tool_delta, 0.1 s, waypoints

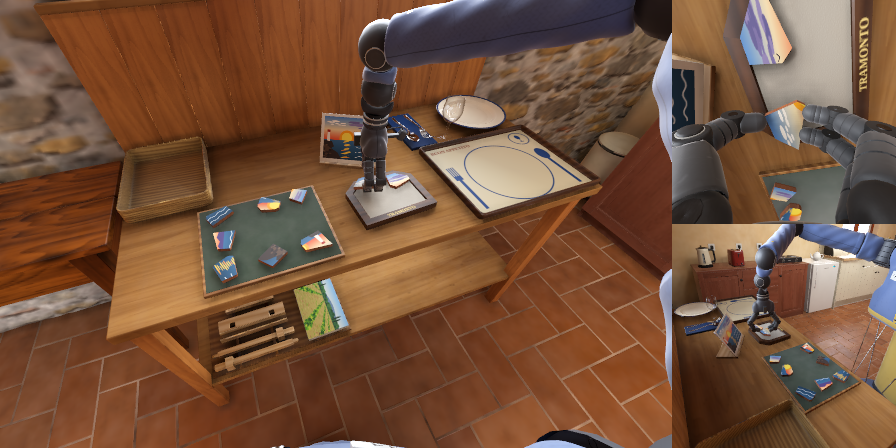R 93 572 676, 0 100 -1, 9 0 -100, 41, tips 0 -32 159, 15 31 160, -15 30 160. Camera 626, 0 75 66, 100 0 0

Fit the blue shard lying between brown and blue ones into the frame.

R507497506501501509485t500507497i500494498m500494498
